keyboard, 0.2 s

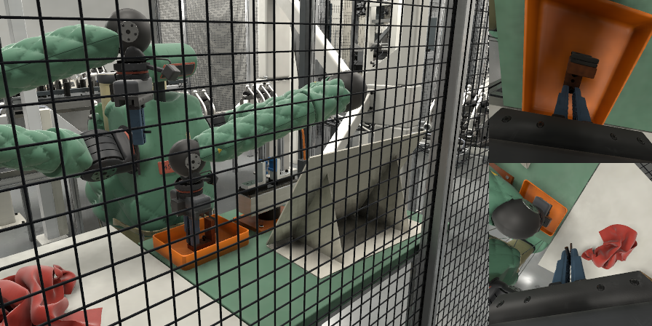R -221 180 827, 0 100 0, -4 0 -100, 4. L -139 457 922, 0 100 0, 66 0 -75, 9. Camera 1310, -1 28 96, 100 2 0

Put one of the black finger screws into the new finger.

R> x4 L> r15 x9
